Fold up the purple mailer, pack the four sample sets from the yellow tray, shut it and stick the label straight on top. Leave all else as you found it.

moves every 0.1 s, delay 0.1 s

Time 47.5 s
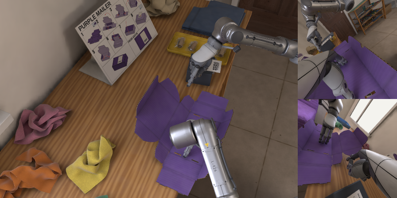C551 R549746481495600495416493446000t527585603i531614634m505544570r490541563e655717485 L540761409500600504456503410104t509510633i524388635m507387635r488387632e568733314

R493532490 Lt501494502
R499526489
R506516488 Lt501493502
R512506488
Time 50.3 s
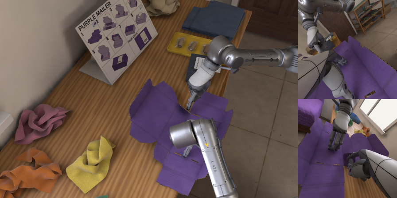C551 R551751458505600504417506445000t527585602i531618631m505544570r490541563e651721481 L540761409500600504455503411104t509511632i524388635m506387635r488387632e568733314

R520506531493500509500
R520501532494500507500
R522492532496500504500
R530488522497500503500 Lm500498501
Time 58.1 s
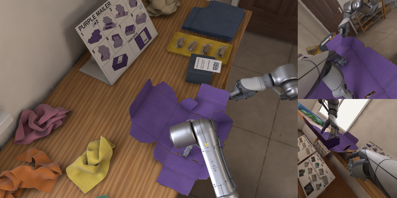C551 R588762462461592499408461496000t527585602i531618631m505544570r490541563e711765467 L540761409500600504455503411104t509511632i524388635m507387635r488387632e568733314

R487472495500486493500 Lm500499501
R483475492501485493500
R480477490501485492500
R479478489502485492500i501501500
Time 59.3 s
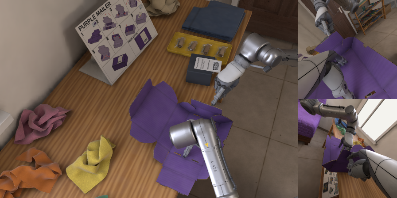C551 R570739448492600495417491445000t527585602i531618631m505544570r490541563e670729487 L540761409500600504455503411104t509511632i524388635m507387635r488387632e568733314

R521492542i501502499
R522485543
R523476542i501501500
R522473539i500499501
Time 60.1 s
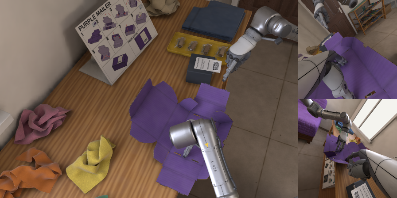C551 R584729473492600495417491445000t527585602i531619631m505544570r490541563e685719496 L540761409500600504455503411104t509511632i524388635m507387635r488387632e568733314

hold
Rt498493508i499499500m501499503r500499501
Rt493471525i497497502m500500523r499496515
Rt487441533i495495503m500527555r498510548
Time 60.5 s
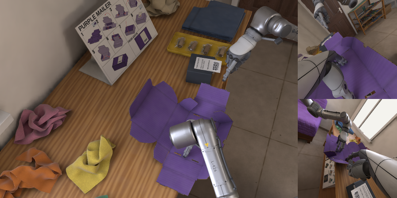C551 R584729473492600495417491445000t526581607i530618631m506543573r490540564e685719496 L540761409500600504455503411104t509511632i524388635m507387635r488387632e568733314

Rt486426523i495495503m501562558r498550564
Rt490440507r499567548 Lm500500501
Rt494461496m501535508r501558516
Rm500517500
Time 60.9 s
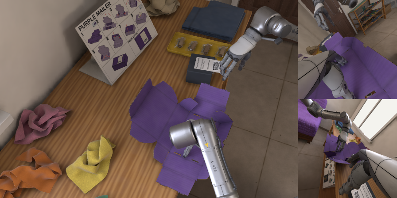C551 R584729473492600495417491445088t510502636i525613635m506600635r488594634e685719496 L540761409500600504455503411104t509511632i524388635m506387635r488387632e568733314

Rr501512498
Rm500506500
R497499497500499499500 L501510499
R485496484501492499500 L501492500
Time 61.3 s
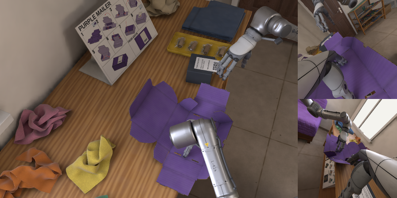C551 R584729473492600495417491445104t509490633i525613635m506612635r489613632e685719496 L540761409500600504455503411104t509511632i524388635m506387635r488387632e568733314

R473493470502485499500 L501470501
R466490461502481498500 L500451500499500500500t500499500
R467487459502480498500 L499445496500499500500t500503500m500500499
R467488459502480499500 L493458485502495499500
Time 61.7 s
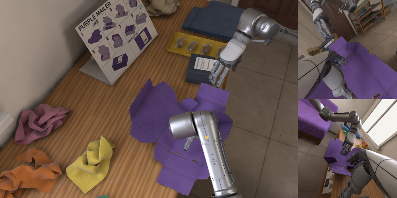C551 R572726462496600496430494429104t509489633i525613635m506613635r489613632e671716493 L539748410500600502455502411104t509507633i524388635m507387636r488387632e565728315

R467490459502481499500 L483473473504490499500
R467495458502483499500 L475487460506487499500
R469500456502486499500 L471493454507485499500
R473509455501492500500 L470497451507484498500
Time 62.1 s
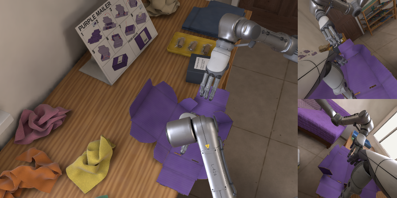C551 R559723446500600497451498413104t509489633i525613635m506613635r489613632e649710483 L532738398501600508468508405104t509510633i524388635m507387635r488387632e563724307

R477518455500497501500 L471497452506484498500
R482527460 L471497452506484499500
R486534468 L471498454506484499500
R492545480 L468500459506485499500
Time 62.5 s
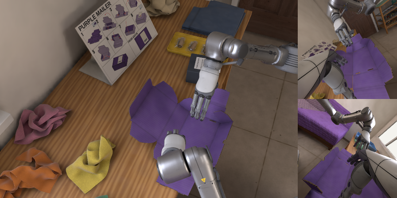C551 R549732428500600498456498410104t509489633i525613635m506613635r489613632e637712473 L519737379500598518491518402104t509510633i524388635m507387635r488387632e565729289

R497552492 L464504467505488499500
R501554500 L459509482503493500500
R502550501 L457513494501497500500
R502538501 L472510501
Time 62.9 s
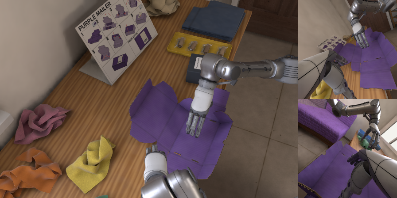C551 R547752425500600498455498411104t509489633i525613635m506613635r489613632e638723468 L503739368499597525505525403104t509510633i524388635m507387635r488387632e567729282

R502525501 L490504501
R502517500
R502515500
R502515500
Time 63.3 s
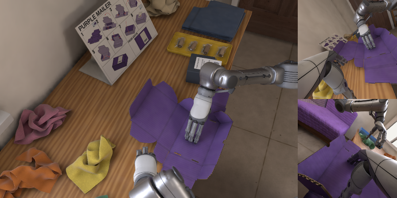C551 R547761425498600497455497411104t509488632i525613635m506612635r489613632e640729467 L498741368499597524506524403104t509510633i524388635m506387635r488387632e565727286

Rt500502501
hold
Rt500503501
Rt500504501m501502502
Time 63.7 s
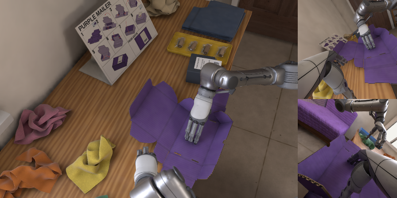C551 R547761425497600497455497411104t508488632i525613635m506612634r489613632e640729467 L498741368499597524506524403104t509510633i524388635m506387635r488387632e565727286

hold
L499500501
R502514501t501505501m500502502 L498500501
Rt501505502
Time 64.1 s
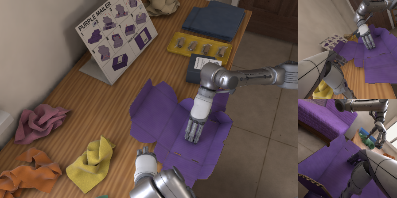C551 R547761425497600498455497411104t508488632i525613635m507612634r489613632e640729467 L497741368499597524506524403104t509510633i524388635m506387635r488387632e565727286

Rt501506502m500502502
Rm500502502 L500500501
hold
Rt501506502 Lt500497501i501497499
Lt504471505i501488495m500491499r500497499
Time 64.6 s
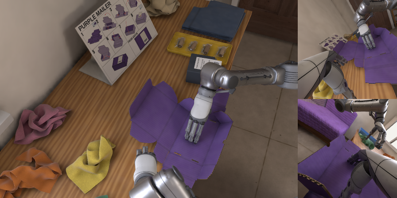C551 R547761425497600497455496411104t509489633i525613635m507613635r489613632e640729467 L497741369499597524506524403104t509510633i524387635m506387635r488387632e565726286

Lt511432499i503473485m499476495r498487496
Lt517406477i503466476m499461486r496477490
Rt501506501 Lt517419464i503470474m498466482r494467480
Rt501506502m500502502 Lm499480486r495472479
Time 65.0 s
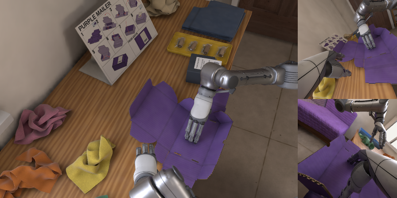C551 R547761425497600497455496411104t509489633i525613635m507613635r489613632e640729467 L497741369498597524506524403056t523427626i528357617m506352626r485367624e565726286

Rt501507502 Li501493492m499489490
Li501500500m500496496
Rm499502501 Lt500501499i501505505m500520513r500509508
Lt499507501i502518515m500582519r503559525
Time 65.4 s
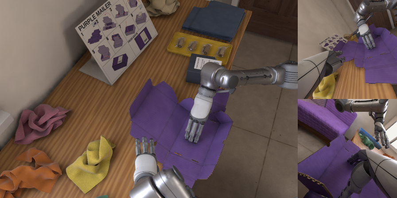C551 R547761425497600497455496411104t509489633i525613635m507613636r489613632e640729467 L497741369498597524506524403037t530397602i529349609m505339614r481345607e565726286

Rt501507502 Lt498513501i502525518m501612479r507605498
Lt498513500i502518511m501584439r507594451
Lt498509500i501509504m501532445r506547438
Lt499506499i500506502
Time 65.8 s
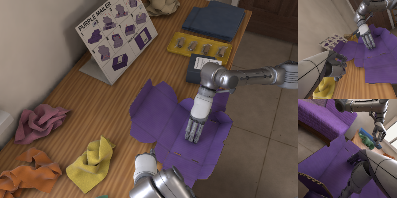C551 R547761425497600497455496411104t509489633i525613635m507613636r489613632e640729467 L497741369498597524506524403000t528410603i531378631m506457584r489459587e565726286

Lt500503499r500500490
Lt500501497i501499499r500499494
Rt501508501m499502500 L497504506496500500500t500500498m500500497
Rt501508502 L492512517489500499500t500501500i501496498
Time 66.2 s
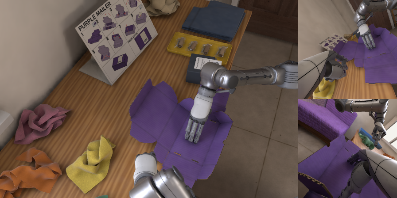C551 R547761425497600497455496411104t509489633i525613635m507613636r489613632e640729467 L497741369498597524506524403000t527414602i531386634m506457575r489460565e565726286

L491518524485500499500
Rt501510502 L494522523487500499500m501500497
Rt501509502 L498525518492500500500
Rt501508502 L502529514t500500499
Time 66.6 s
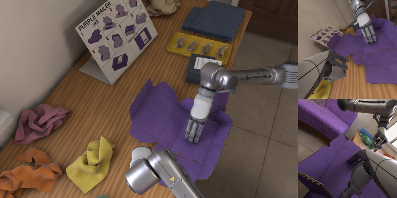C551 R547761425498600498455497411104t509489632i525613635m507613634r489613632e640729467 L494749376500600507506507400000t527415603i531386634m506457573r489459563e562721298

Rt501507502m499501502 L506529511
Rt501506501 L509524507
Rt501505501 L512516504m500500497
L516508499
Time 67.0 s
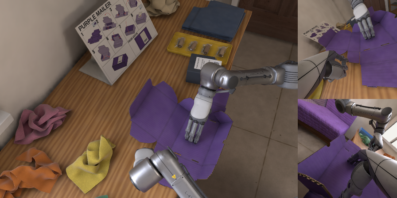C551 R547761425497600498455497411104t509488632i525613635m506613635r489613632e640729467 L497759380500600506506506400000t527415602i530386634m506457573r489459563e563726301

L519501495i503496497
L519497493499501500500i504496497
L519496492i506496497
L519497492i509498497m500500498
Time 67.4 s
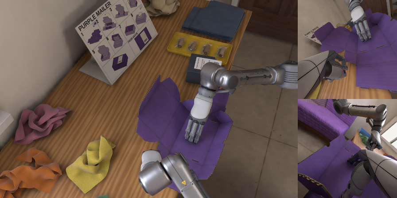C551 R547761425497600497455496411104t509488632i525613635m507612635r489613632e640729467 L503757378498600507508507401000t527415602i523382632m506457571r489459563e566730295

L520498493i509502497
L520498496i509498495
L519495499i508497496
L518494502i507492495
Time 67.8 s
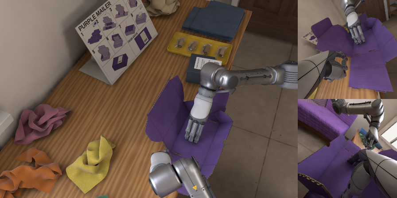C551 R547761425497600497455496411104t509488632i525613635m507613635r489613632e640729467 L510756375499600506507506400000t527415602i532380628m505457571r489459563e568733289

L517494506i504498499
L515495509i503501501
L512496511i502503502
L509497511i501502502
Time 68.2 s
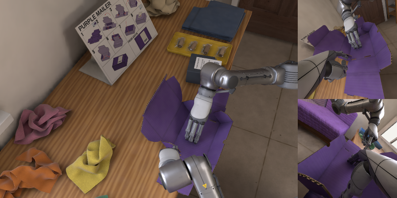C551 R547761425497600497455496411104t509488632i525613635m507613635r489613632e640729467 L517753377499600505506505400000t527415602i537379627m505457571r489459563e569735287

L499499505501500500500
L485503492504500500500i499501501
Rm498502502 L476501477505500500500i498501501
L475491467i498497500
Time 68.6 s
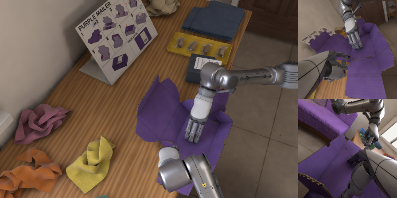C551 R547761425497600497455497411104t509488632i525613635m507613635r489613632e640729467 L515753377499600508506508401000t527415602i537381629m505457571r489459563e569735288

L490485464503500500500i495500502
L514489465505500500500e513510467
L534498466507500500500
L544501467507500500500i499501500
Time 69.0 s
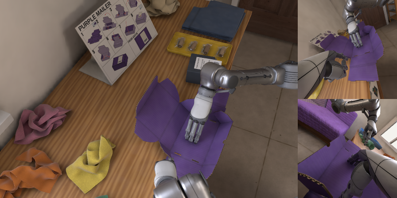C551 R547761425497600497455496411104t509488632i525613635m507613636r489613632e640729467 L514749363499599515506515401000t527415602i532380631m505457571r489459563e570734277

L548503469508500500500
L549504471508501500500
Rm499503500 L549510478507501499500
L549517490507500499500e542528477
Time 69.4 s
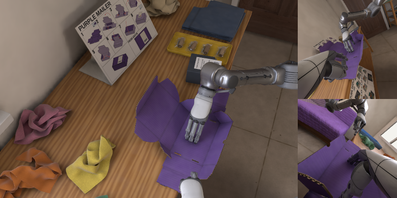C551 R547761425497600497455496411104t509488632i525613635m506613636r489613632e640729467 L533749350497597526506526404000t527415602i531381631m505457571r489459563e584744258

L543523501506500499500
L533523508505500499500
L520523513503501499500
L508522517
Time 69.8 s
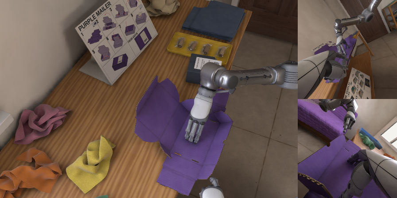C551 R547761425497600498455497411104t509488632i525613635m507613635r489613632e640729467 L549758351497594533506533406000t527415602i531381631m505457571r489459563e600755251

L498518517
L493511514
L488503510
L484496507
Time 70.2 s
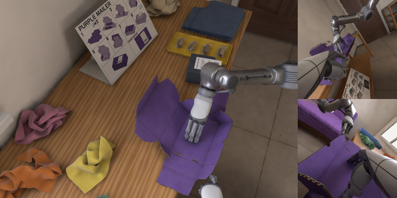C551 R547761425497600498455497411104t509488632i525613635m507613635r489613632e640729467 L548764357498594534505534406000t527415602i532381631m505457571r489459563e601759255

L480492506
L479493507i499500500
Rm498502502 L479495510
L482496515
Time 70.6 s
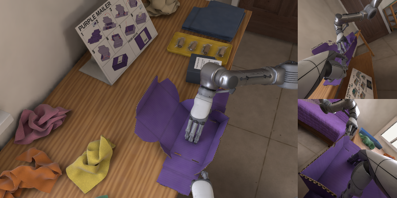C551 R547761425497600498455497411104t509488632i525613635m507613635r489613632e640729467 L540761359498594534505534406000t527415602i532382631m505457571r489459563e595756259

L486497518
L491497521i499499500e490501521
L496497521i499499500
L500497520
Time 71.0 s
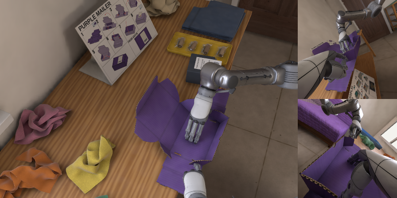C551 R547761425497600497455496411104t509488632i525613635m506613635r489613632e640729467 L535760367498594534505534406000t527415602i531382632m505457571r489459563e590755266

L503497516
L505498514i500498499
L505498511
L503500506i500497499
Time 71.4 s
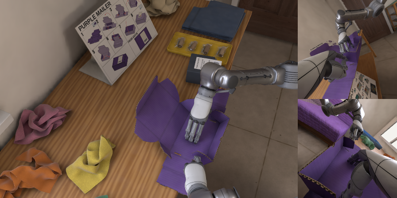C551 R547761425497600497455496411104t509488632i525613635m506613636r489613632e640729467 L537759373498594534505534406000t527415602i530383632m505457571r489459563e588755272

hold
hold
Li501499499
hold
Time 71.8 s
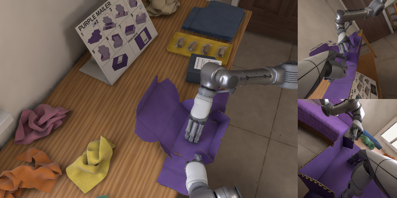C551 R547761425497600497455496411104t509488632i525613635m506613636r489613632e640729467 L537759374498594534505534406000t527415602i530381631m505457571r489459563e588756273

hold
hold
Rm498503500 L500501500
Li501500500
hold
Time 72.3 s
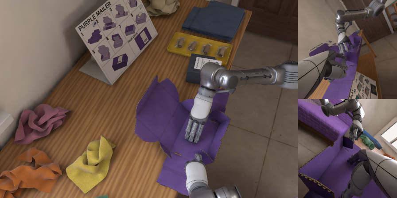C551 R547761425497600497455497411104t509488632i525613635m506613635r489613632e640729467 L537759374498594534506534406000t527415602i531380630m505457571r489459563e588756272

hold
Li501501501
hold
Rm499502502 L498500496
L496500483500500500500
